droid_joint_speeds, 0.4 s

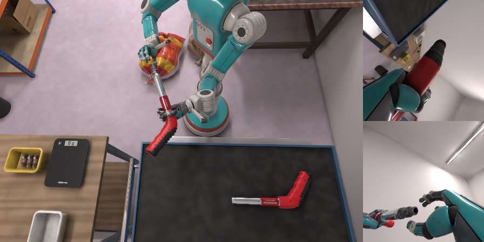R joints 26 47 -49 124 68 27 8, 326 -22 1098, 42 91 0, 41 -19 89, 34, tips 10 9 82, 16 53 83, 4 53 82, -7 26 44, -14 26 39. L joints 25 -13 25 115 53 -54 128, 434 168 1123, 62 -19 76, -71 27 65, 0, tips 10 -29 78, 11 -36 79, 3 -35 79, -8 -38 80, -20 -39 71. Torso joints 405. Camera 516 388 1685, -18 -28 -94, -73 68 -6

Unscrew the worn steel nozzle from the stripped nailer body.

[-0.05, 0.00, -0.01, 0.49, 2.39, 0.25, -1.39, 0.47, 0.000, 0.000, 0.000, 0.000, 0.000, 0.000, 0.000, 0.000, 0.000, 0.000, 0.000, 0.000, 0.000, 0.000, 0.000, 0.01, 0.00, 0.00, 0.00, -0.01, 0.00, 0.00, 1.00, 0.000, 0.000, 0.000, 0.000, 0.000, 0.000, 0.000, 0.000, 0.000, 0.000, 0.000, 0.000, 0.000, 0.000, 0.000, -0.001]
